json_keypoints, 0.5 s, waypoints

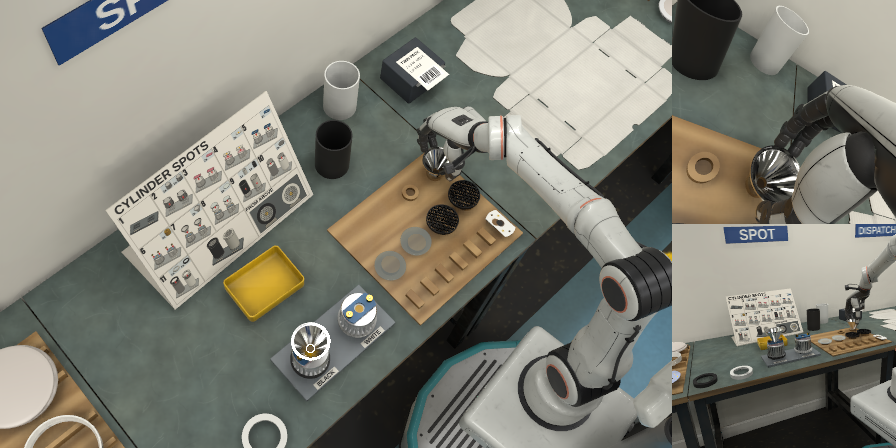R 589 -222 71, 0 0 -100, 94 -35 0, 70, tips 21 19 177, 34 111 178, 8 110 178, -14 60 80, -31 59 73. Base. Camera 214 678 1566, 26 -36 -89, -76 -65 4
{"arm": {"points": [589.0, -222.0, 190.7, 546.6, -206.6, 70.7, 631.2, -238.2, 70.7], "thumb": [21.2, 19.0, 176.8], "index": [33.8, 111.1, 178.0], "middle": [8.5, 110.3, 177.6], "ring": [-14.2, 59.8, 79.8], "little": [-31.2, 59.2, 72.7]}, "base": [0.0, 0.0, 0.000]}

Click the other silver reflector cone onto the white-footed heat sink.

{"arm": {"points": [585.4, -205.9, 217.2, 549.3, -194.2, 97.2, 621.1, -218.0, 97.1], "thumb": [21.4, 28.3, 176.3], "index": [33.6, 105.8, 177.1], "middle": [8.5, 106.1, 176.8], "ring": [-14.3, 60.7, 79.0], "little": [-30.4, 59.1, 73.0]}}
